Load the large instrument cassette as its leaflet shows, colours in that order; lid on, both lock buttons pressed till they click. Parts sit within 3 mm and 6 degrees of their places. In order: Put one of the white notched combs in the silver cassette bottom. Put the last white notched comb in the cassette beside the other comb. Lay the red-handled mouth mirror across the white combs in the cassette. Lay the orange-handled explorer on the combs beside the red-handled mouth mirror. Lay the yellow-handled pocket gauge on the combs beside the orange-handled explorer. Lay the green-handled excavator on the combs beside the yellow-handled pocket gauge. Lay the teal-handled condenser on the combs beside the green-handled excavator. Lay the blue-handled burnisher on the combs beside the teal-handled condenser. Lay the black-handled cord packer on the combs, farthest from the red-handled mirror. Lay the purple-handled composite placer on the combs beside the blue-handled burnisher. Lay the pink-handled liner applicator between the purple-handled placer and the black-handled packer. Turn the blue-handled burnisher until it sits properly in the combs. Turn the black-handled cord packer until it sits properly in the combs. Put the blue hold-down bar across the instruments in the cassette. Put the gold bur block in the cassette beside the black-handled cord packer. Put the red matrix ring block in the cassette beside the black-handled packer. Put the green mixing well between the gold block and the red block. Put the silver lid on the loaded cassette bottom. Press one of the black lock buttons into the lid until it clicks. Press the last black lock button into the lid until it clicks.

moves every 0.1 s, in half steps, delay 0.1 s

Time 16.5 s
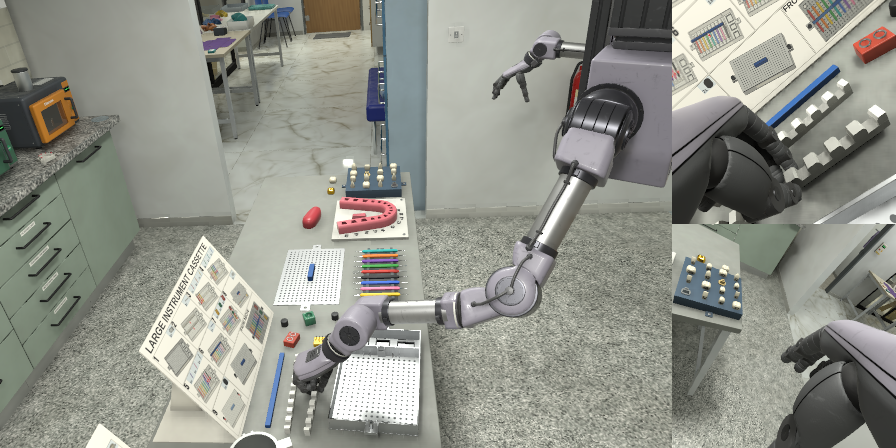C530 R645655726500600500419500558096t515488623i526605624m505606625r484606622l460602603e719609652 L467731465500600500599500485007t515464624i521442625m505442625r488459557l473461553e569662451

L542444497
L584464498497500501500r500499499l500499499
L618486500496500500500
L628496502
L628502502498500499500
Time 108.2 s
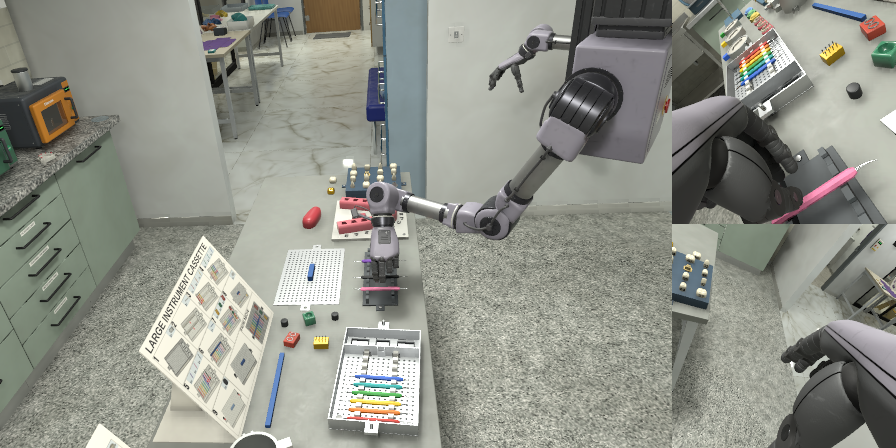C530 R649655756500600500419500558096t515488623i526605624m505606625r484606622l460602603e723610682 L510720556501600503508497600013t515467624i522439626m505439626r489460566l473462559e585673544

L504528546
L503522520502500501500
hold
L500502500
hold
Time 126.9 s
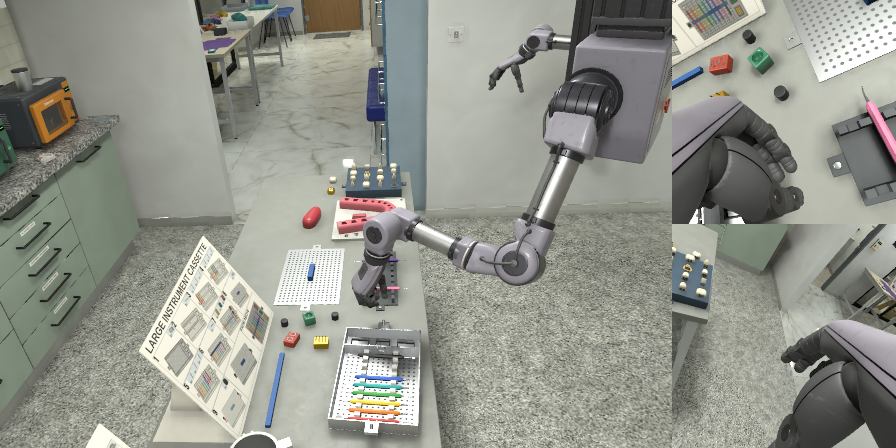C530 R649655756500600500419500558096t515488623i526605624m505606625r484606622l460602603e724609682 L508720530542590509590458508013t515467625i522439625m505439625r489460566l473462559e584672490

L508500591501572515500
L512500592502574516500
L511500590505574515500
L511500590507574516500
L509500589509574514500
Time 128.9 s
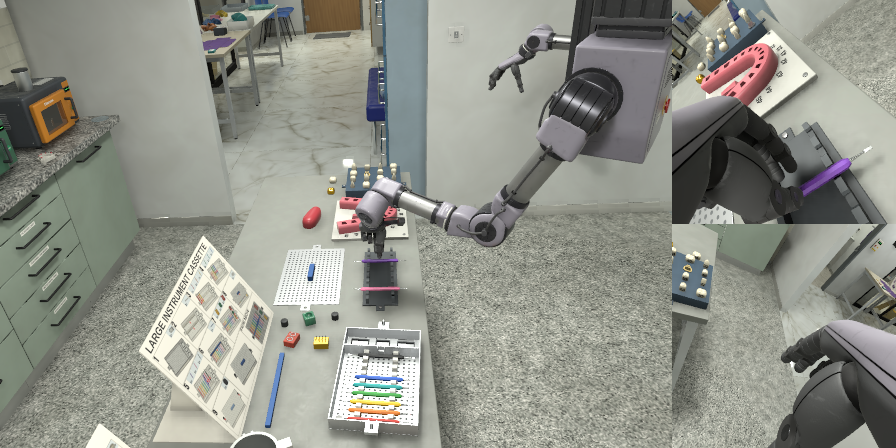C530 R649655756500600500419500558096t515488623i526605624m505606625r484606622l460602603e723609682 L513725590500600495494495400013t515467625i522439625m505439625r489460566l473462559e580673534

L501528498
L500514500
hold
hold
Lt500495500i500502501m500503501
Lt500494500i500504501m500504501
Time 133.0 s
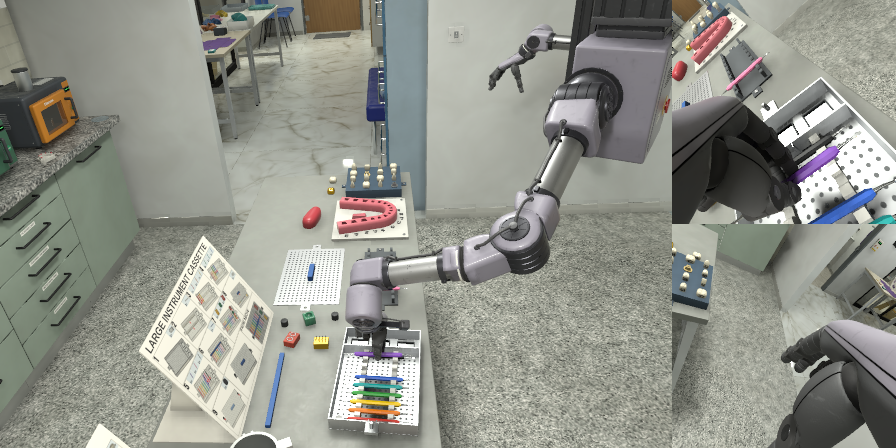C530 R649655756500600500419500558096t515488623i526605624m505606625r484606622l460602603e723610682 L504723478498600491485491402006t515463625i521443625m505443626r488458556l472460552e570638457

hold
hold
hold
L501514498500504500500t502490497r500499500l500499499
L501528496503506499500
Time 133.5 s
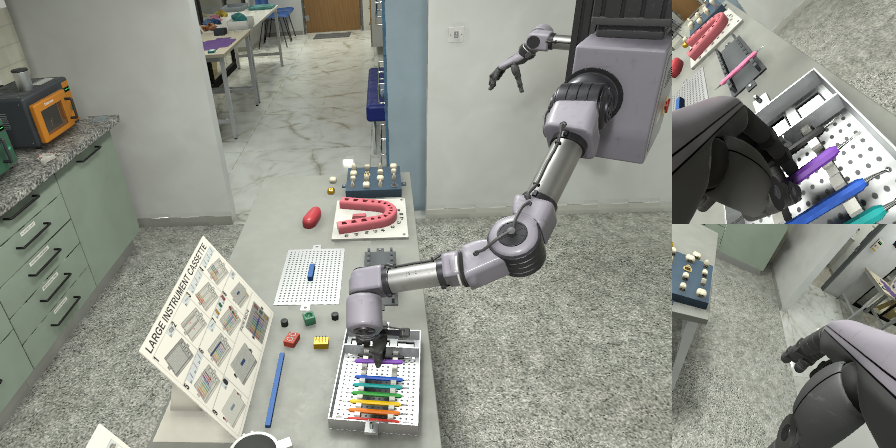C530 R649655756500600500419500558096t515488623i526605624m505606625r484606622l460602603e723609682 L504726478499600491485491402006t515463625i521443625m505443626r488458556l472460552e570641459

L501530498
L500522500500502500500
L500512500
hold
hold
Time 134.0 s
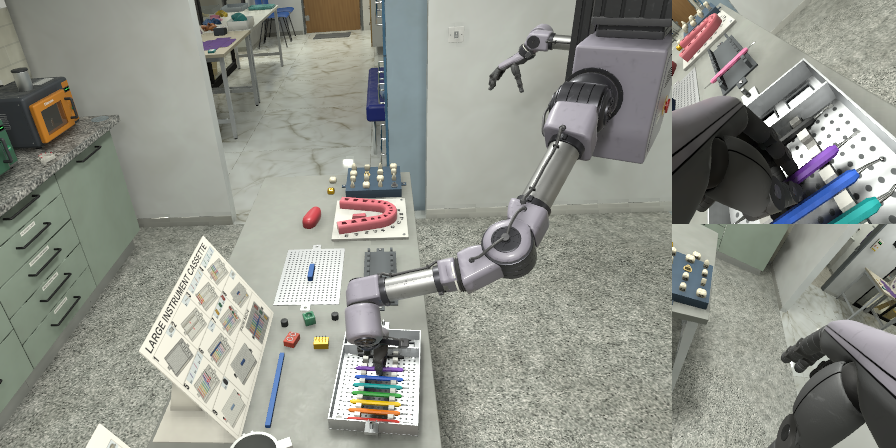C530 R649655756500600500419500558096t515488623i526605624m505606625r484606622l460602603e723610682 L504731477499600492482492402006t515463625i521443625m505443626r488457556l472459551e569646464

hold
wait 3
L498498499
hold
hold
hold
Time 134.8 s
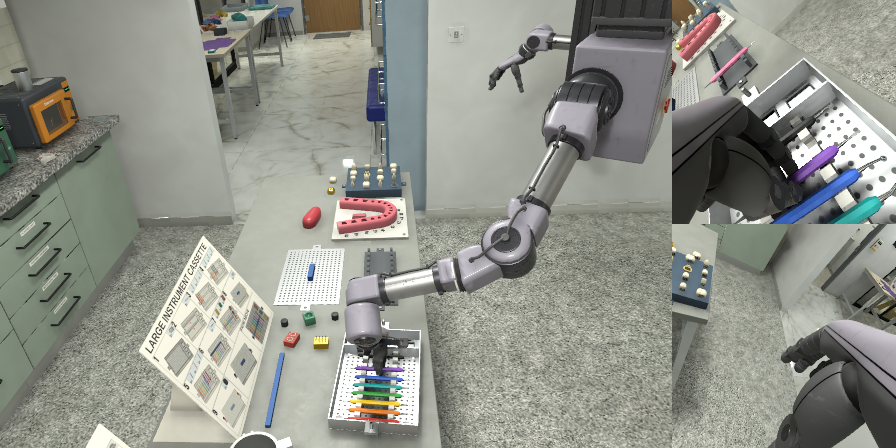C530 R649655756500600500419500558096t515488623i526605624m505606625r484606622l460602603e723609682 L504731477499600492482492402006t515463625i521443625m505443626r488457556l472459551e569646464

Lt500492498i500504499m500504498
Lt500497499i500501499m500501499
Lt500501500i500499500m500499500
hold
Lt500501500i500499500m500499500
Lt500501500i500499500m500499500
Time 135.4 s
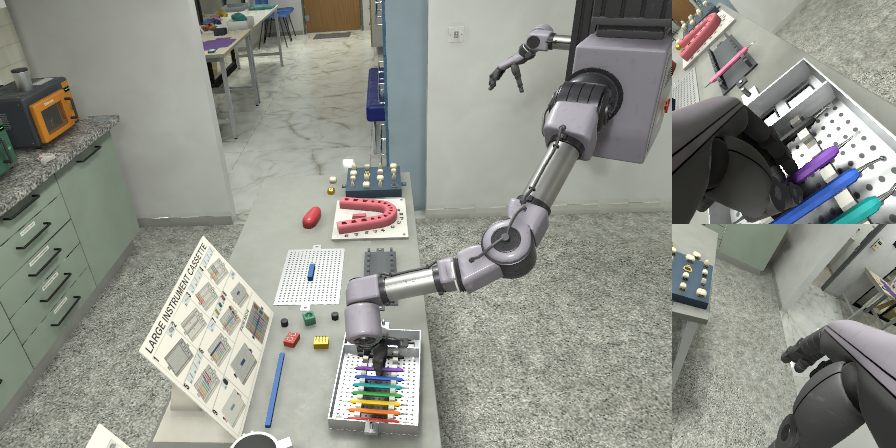C530 R649655756500600500419500558096t515488623i526605624m505606625r484606622l460602603e723610682 L504731477499600492482492402009t515465625i521441626m505442626r488457556l472459551e569646464

Lt500503500i500497500m500497500
hold
hold
hold
L500500500t500503500
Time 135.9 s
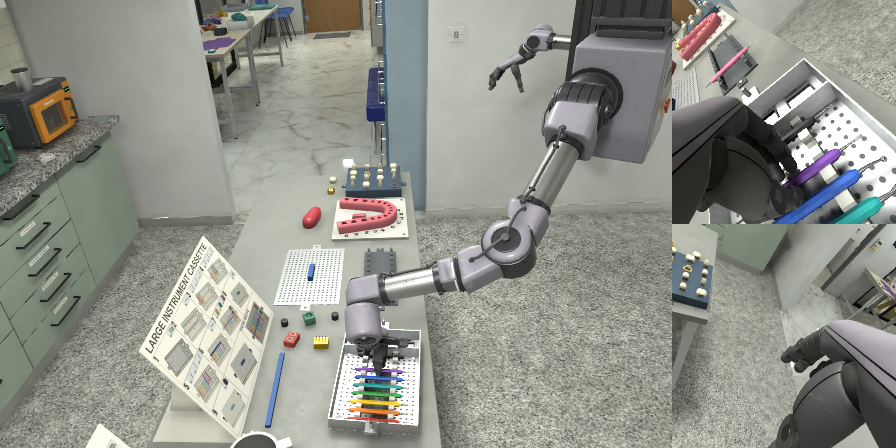C530 R649655756500600500419500558096t515488623i526605624m505606625r484606622l460602603e723610682 L504731477499600492482492402014t515467624i522438626m505439626r488457556l472459551e569646464

hold
L500498500
L500486500t500503500
L500470500
L500450511t500499500i500501500r500501503l500501503
L501438530502498501500r500502506l501503505
L506456573504496500500m500500499r500503507l501503505
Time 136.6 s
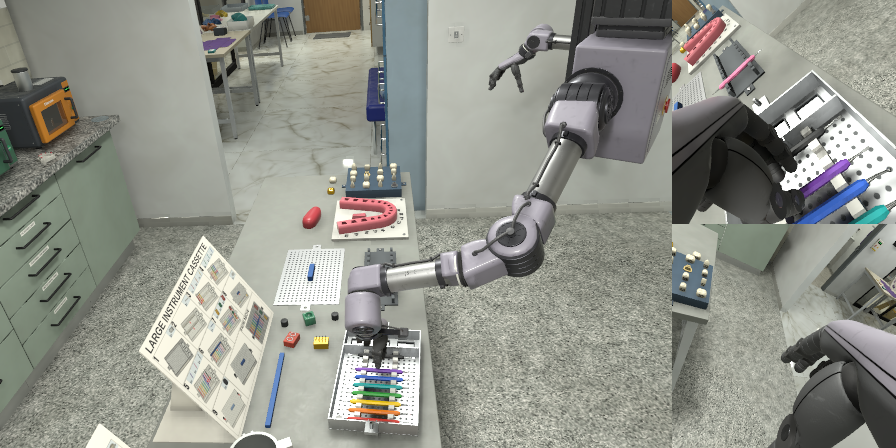C530 R649655756500600500419500558096t515488623i526605624m505606625r484606622l460602603e723609682 L504724479498600492482491402016t515469624i522439626m505439626r488458558l472460552e570641459

L510480613507496498500t500499500r500502506l500502505
L513498638507494498500t500499500r500501504l500500504
L510500637507494498500
L509500632507494498500
L510500635506494500500r500500501l500500501
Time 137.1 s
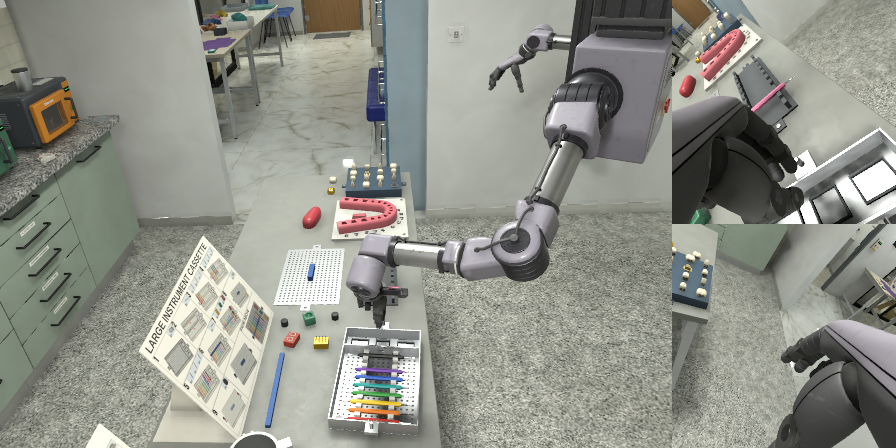C530 R649655756500600500419500558096t515488623i526605624m505606625r484606622l460602603e723610682 L507719509500600496486496401013t515467624i522439626m505439625r489460565l473462559e573644460

L511500633506494500500
L510500630506494500500
L509500632506494500500
L510504624504494500500
L509518593504496500500
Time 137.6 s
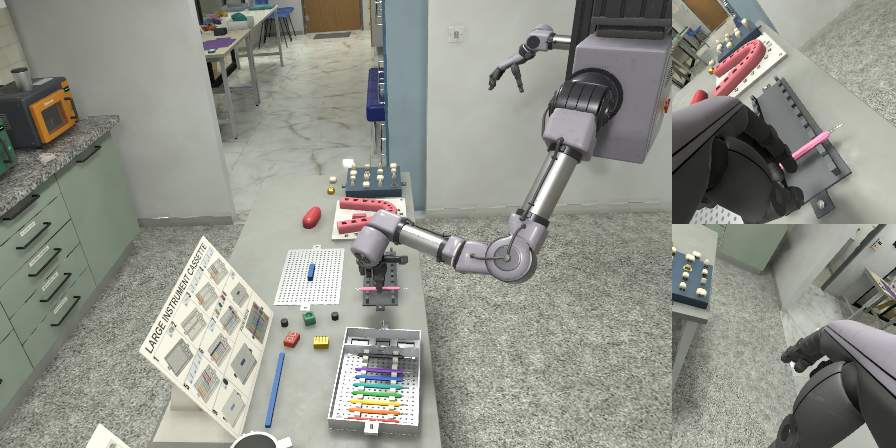C530 R649655756500600500419500558096t515488623i526605624m505606625r484606622l460602603e723610682 L509720544500600502492502400013t515467624i522439626m505439625r489460566l473462560e576664481

L506530558
L501524524
hold
hold
hold
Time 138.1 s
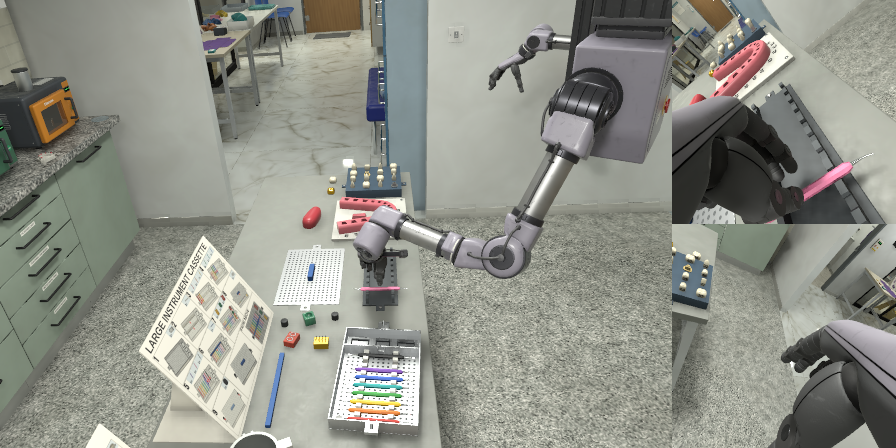C530 R649655756500600500419500558096t515488623i526605624m505606625r484606622l460602603e723609682 L510724555500600503493503400013t515467624i522439626m505439625r489460566l473462560e578671496

L501518498
L501534496
L501538496502498501500
L501526498
L500514500500500500500
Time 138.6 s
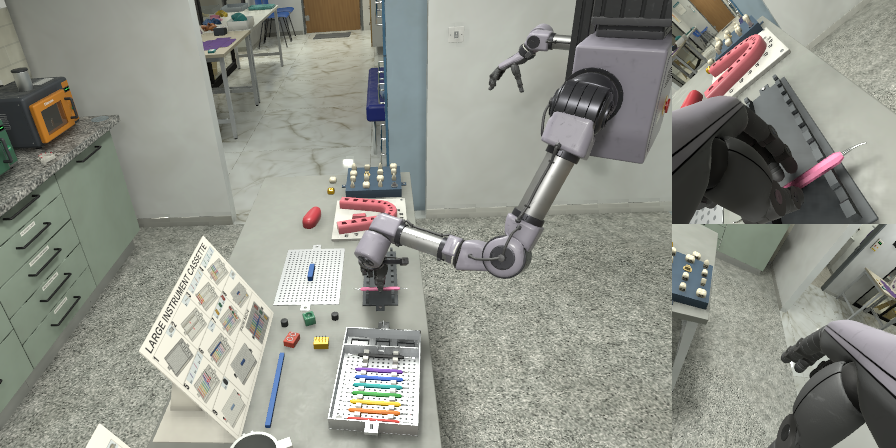C530 R649655756500600500419500558096t515488623i526605624m505606625r484606622l460602603e724610682 L510730554500600504494504400013t515467624i522439626m505439625r489460566l473462560e579672497

hold
hold
Lt500498500i500503500m500501500
Lt500495500i499506500m500505500
hold
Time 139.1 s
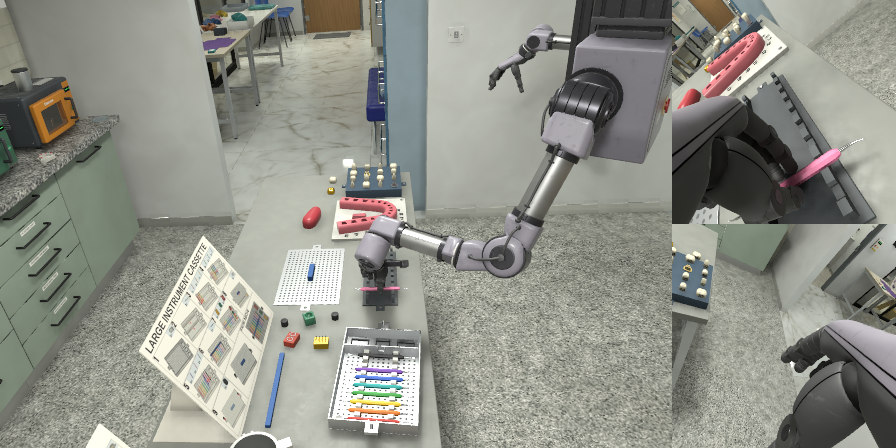C530 R649655756500600500419500558096t515488623i526605624m505606625r484606622l460602603e723610682 L511731554500600504493504400012t515466624i522440626m505439625r489460566l473462560e579672497

Lt500495500i499507499m500505500
Lt500498499i500503499m500501500
Lt500493498i500504499m500502499r500500499l500500499
Lt501489496i500506498m500503498r500500497l500500497
hold
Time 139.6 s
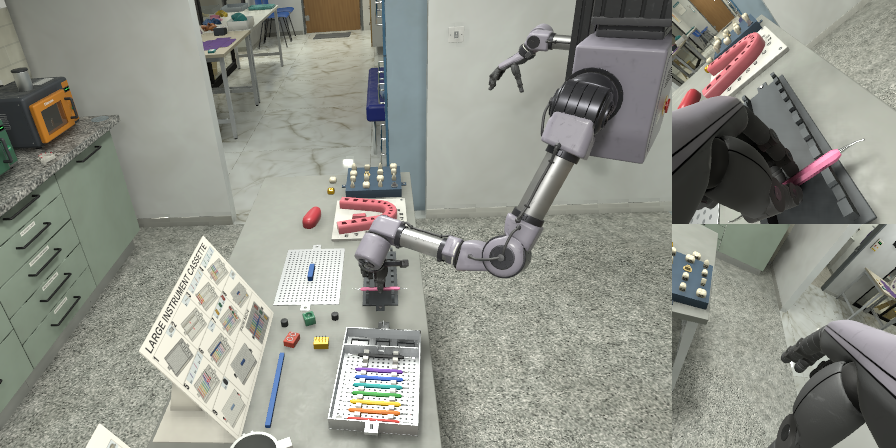C530 R649655756500600500419500558096t515488623i526605624m505606625r484606622l460602603e723610682 L511731554500600504493504400007t515465625i521443626m505443625r489460566l473462559e579672497

Li499507497m500504498r500500497
Lr500500497l500500498
Ll500500498
L500498500r500500497l500500498
L500486500r500499497l500500498
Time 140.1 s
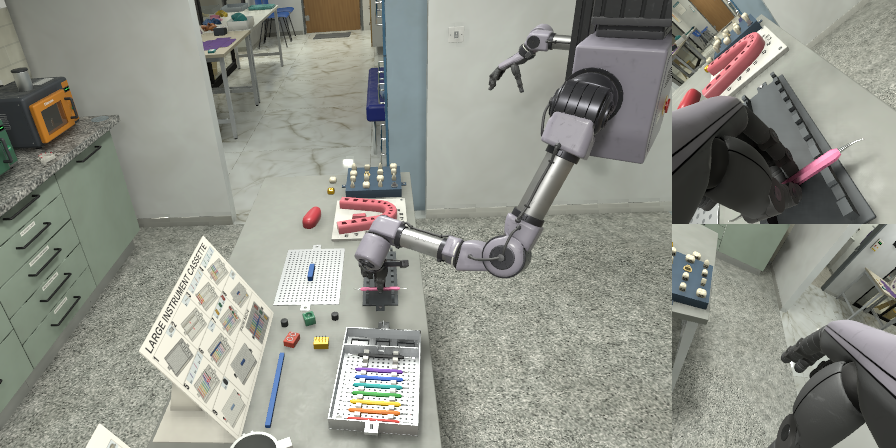C530 R649655756500600500419500558096t515488623i526605624m505606625r484606622l460602603e723610682 L511731554500600504493504400006t515464624i521444626m505443625r489460561l473462555e579672497

L499470497
L497450486r500499498l500499498
L498442467
L496458428500502500500r500499498l500499498
L491482394500504500500
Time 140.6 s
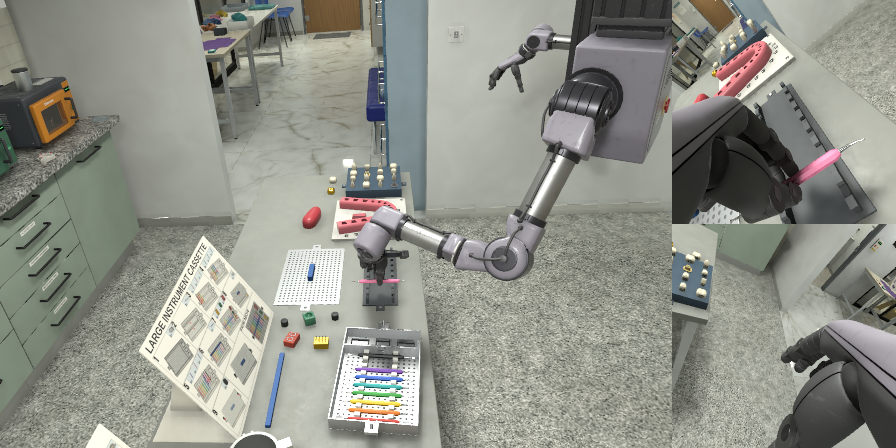C530 R649655756500600500419500558096t515488623i526605624m505606625r484606622l460602603e723609682 L510720550500600504493504400006t515464624i521444626m505443625r488459557l473461553e578669491

L490496374500504500500
L490500374501504498500r500499499l500499499
L492500370501506498500
L489500372500504500500
L490500374498504499500
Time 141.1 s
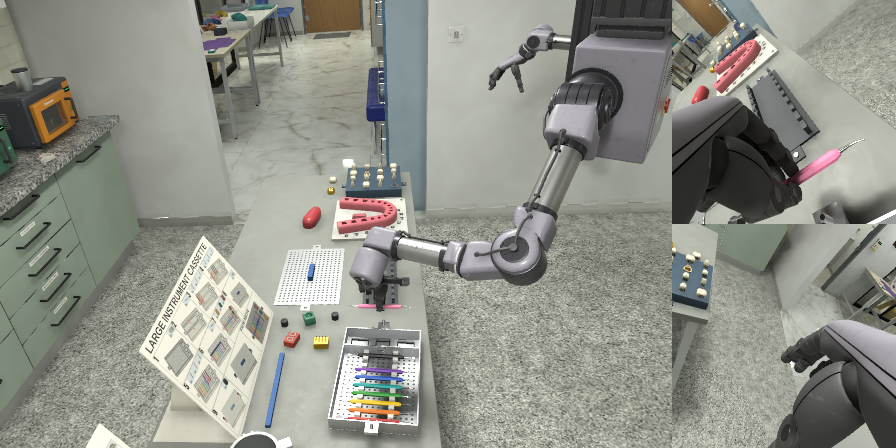C530 R649655756500600500419500558096t515488623i526605624m505606625r484606622l460602603e723609682 L508719517500600503489503401006t515464624i521444626m505443625r488457556l472460551e574651465

L490500374498504499500
L490502376500504500500
L492508386500504500500
L494524421
L497538458498502499500
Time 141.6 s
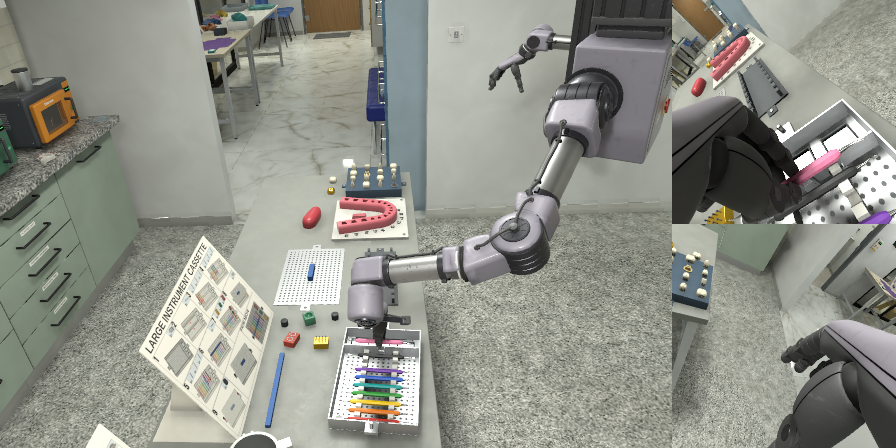C530 R649655756500600500419500558096t515488623i526605624m505606625r484606622l460602603e723609682 L505721486500600503486503401006t515464624i521444626m505443625r488457556l472460551e571637456

L500530489
hold
hold
L500500500
L502502501
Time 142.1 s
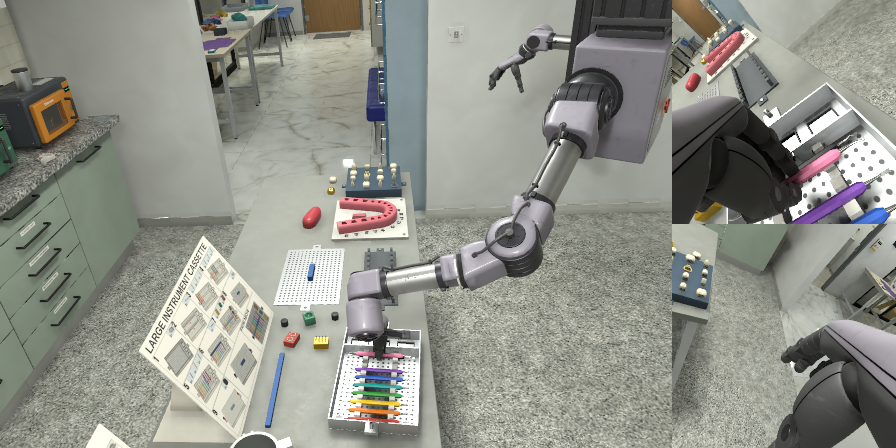C530 R649655756500600500419500558096t515488623i526605624m505606625r484606622l460602603e723609682 L505725483500600503485503401006t515464624i521444626m505443625r488457556l472460551e570642460

L502514501
L502524501499498502500
L501528503
L501522498
L498512499
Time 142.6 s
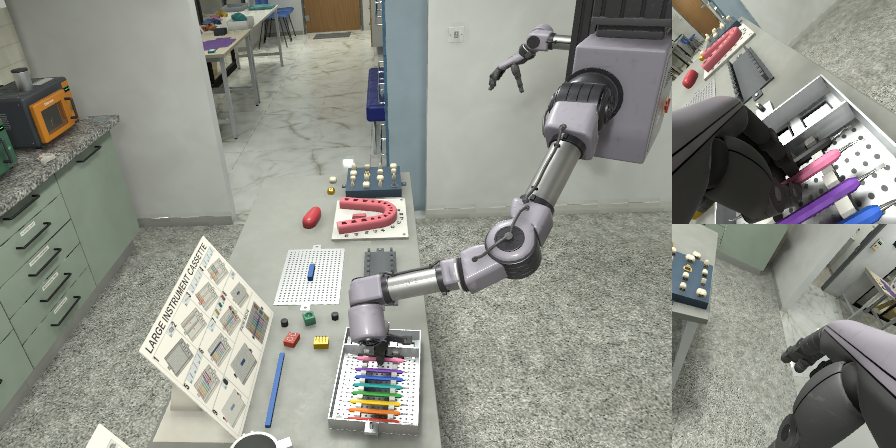C530 R649655756500600500419500558096t515488623i526605624m505606625r484606622l460602603e723610682 L505730483499600502486502401006t515464624i521444626m505443625r488457556l472460551e570644462

L500504500
hold
hold
Lt501493498i500505499
Lt500498500i500502500m500501500
Lt500501500i500500499m500499500
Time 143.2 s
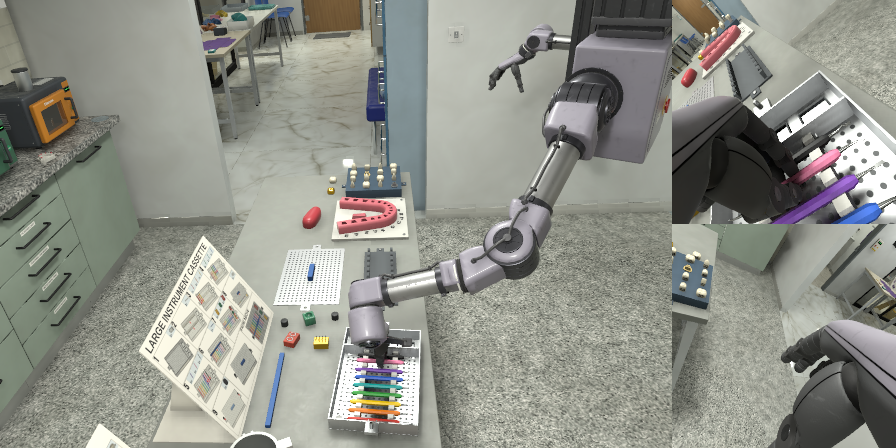C530 R649655756500600500419500558096t515488623i526605624m505606625r484606622l460602603e723610682 L505731483499600502486502401006t515464624i521443626m505443625r488457556l472460551e570646463

Li500499500
Li500499500m500499500
Lt500501500i500499500m500498500
Lt500502500i500498500m500497500
hold
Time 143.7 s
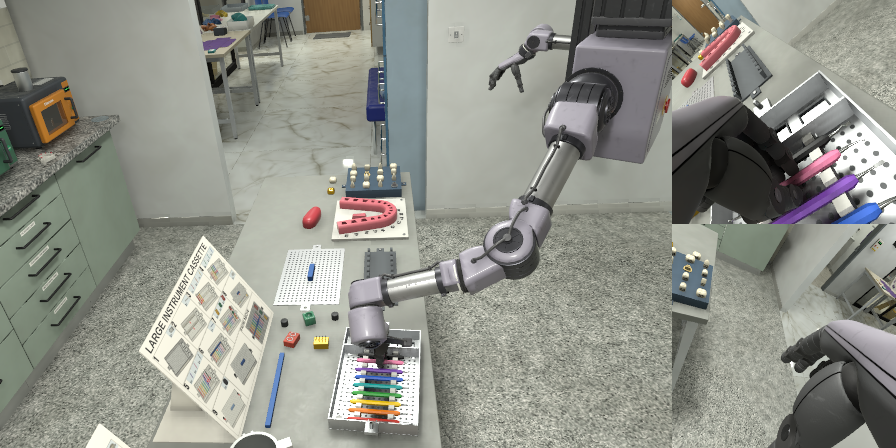C530 R649655756500600500419500558096t515488623i526605624m505606625r484606622l460602603e723610682 L505731483499600502486502401009t515466625i521442626m505441625r488457556l472460551e570646463

Lm500497500
hold
Lm500497501
Lm500496501
hold
L500492500t500502500
L499480502
L500468500t501500500
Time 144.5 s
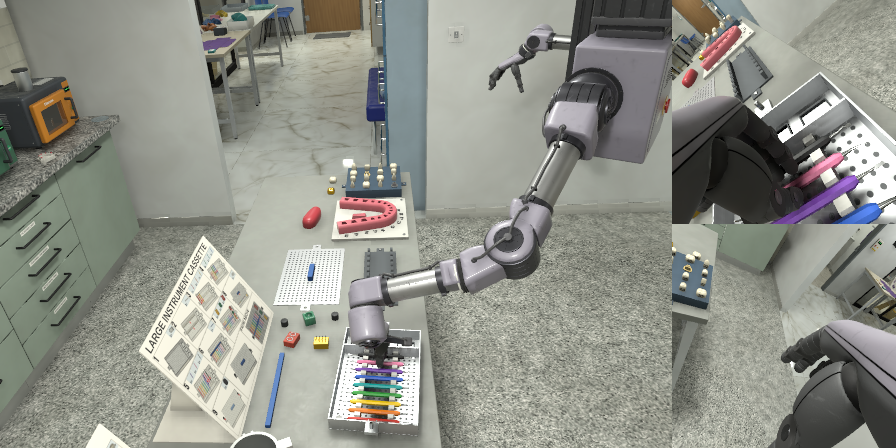C530 R649655756500600500419500558096t515488623i526605624m505606625r484606622l460602603e723610682 L505730483499600502486502401014t515468624i522440626m505438625r488457556l472460551e570645463

L500458500t500501500i500497499r500502504l500501503
L500456500t500502500i500496499m500499500r500503506l500501504
L500462500r500503507l500501505
L500478500r500501506l500501505
L500492500r500500504l500501504
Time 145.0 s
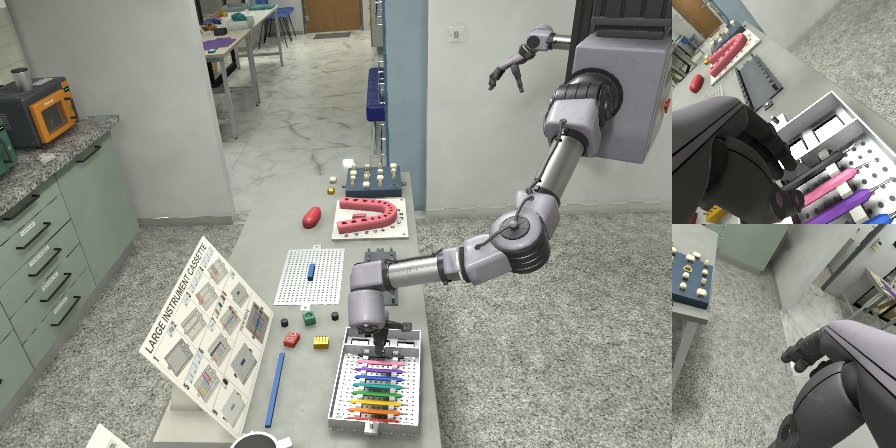C530 R649655756500600500419500558096t515488623i526605624m505606625r484606622l460602603e723609682 L505720483499600502486502401019t515470624i522436625m505436625r489461562l473461555e570636455

Lr500499503l500501503
hold
B500501500
B499508498
B497522496
B495538493
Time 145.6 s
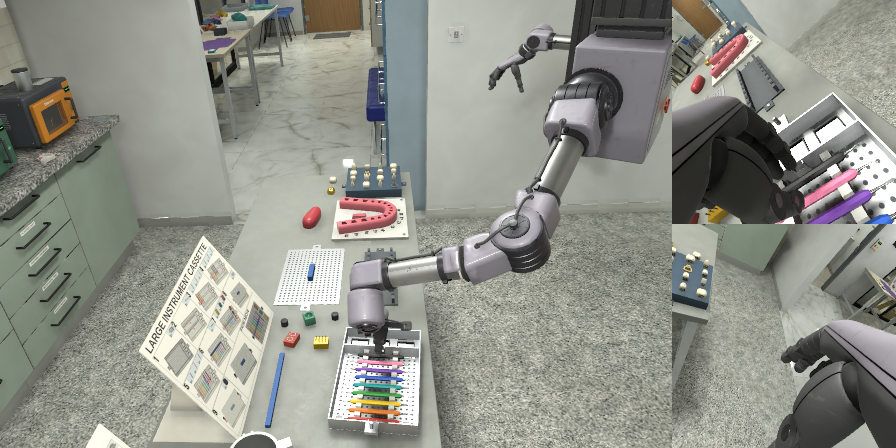C530 R649655755500600500419500558096t515488623i526605624m505606625r484606622l460602603e723610681 L505720483499600502486502401019t515470624i522436625m505436625r489460566l473463559e570635454

B494551491
B493557489
B493559489
B494554490
B495546491
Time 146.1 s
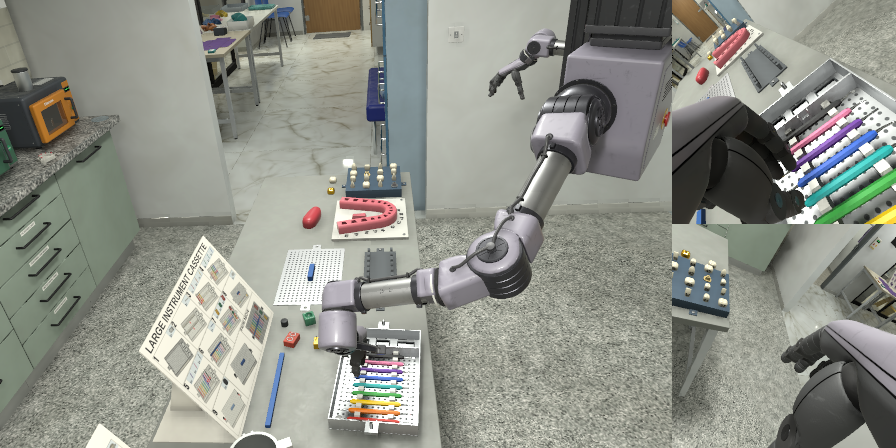C530 R643656733500600500421500561096t515488623i526605624m505606625r484606622l460602603e715609657 L490720465499600502483502402019t515470624i522436625m505436625r489460566l473463559e554635435

B496532493
B498516497
hold
hold
hold
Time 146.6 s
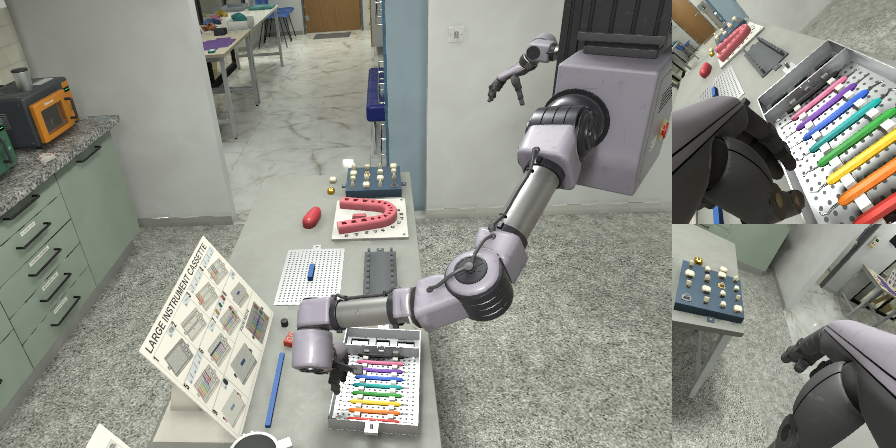C530 R639655720500600500422500562096t515488623i526605624m505606625r484606622l460602603e710609642 L481720455500600502481502402019t515470624i522436625m505436625r489460566l473463559e544635424

hold
hold
L490500505500486500500
L476500509500470500500
L462500515500452500500
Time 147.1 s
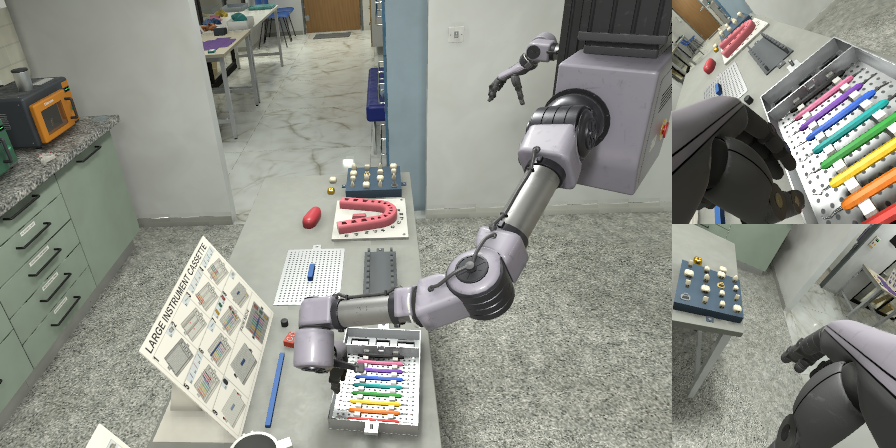C530 R639655721500600500422500562096t515488623i526605624m505606625r484606622l460602603e710609643 L480720457499600502488502401019t515470624i522436625m505436625r489460566l473463559e545635424

L454500519500440500500
L449500521500432500500
L445500522498428499500
L442500523497428501500
L444500524499428502500
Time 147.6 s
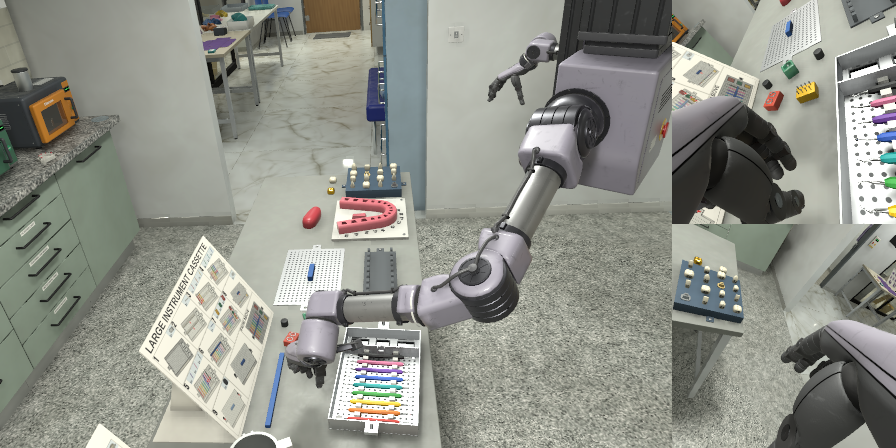C530 R639655721500600500422500562096t515488623i526605624m505606625r484606622l460602603e710610643 L467720461500600500543500410019t515470624i522436625m505436625r489460566l473463559e546636423

L443500526499428502500
L441500525499426502500
L441498527499426502500
L444500524499428502500
L444502524499430502500
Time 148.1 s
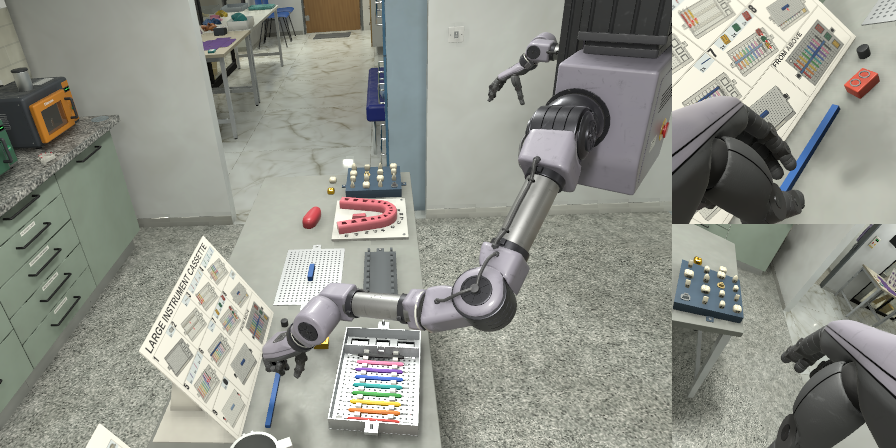C530 R639655721500600500422500562096t515488623i526605624m505606625r484606622l460602603e710609643 L453719467501600500589499454019t515470624i522436625m505436625r489460566l473463559e549649432

L449508521499434502500
L463524515497452501500
L479540508497472501500
L492532504497488501500
hold
